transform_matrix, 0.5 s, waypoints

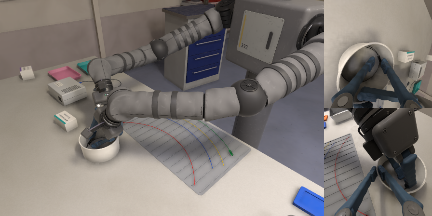R 679 -28 54, 4 73 -68, 100 -5 0, 2. L 758 -58 29, 34 -49 -80, 20 -80 57, 20. Camera 819 574 567, -39 -73 -56, -88 47 1
right matrix: 0.038 0.999 0.036 0.679 0.682 -0.052 0.729 -0.028 0.730 -0.004 -0.683 0.054; gripper: 0.002
left matrix: 0.919 0.196 0.343 0.758 0.353 -0.795 -0.493 -0.058 0.176 0.574 -0.800 0.029; gripper: 0.020

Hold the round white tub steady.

right matrix: 0.039 0.999 0.036 0.679 0.683 -0.053 0.729 -0.028 0.730 -0.004 -0.684 0.054; gripper: 0.022
left matrix: 0.919 0.197 0.342 0.753 0.354 -0.795 -0.493 -0.052 0.175 0.574 -0.800 0.047
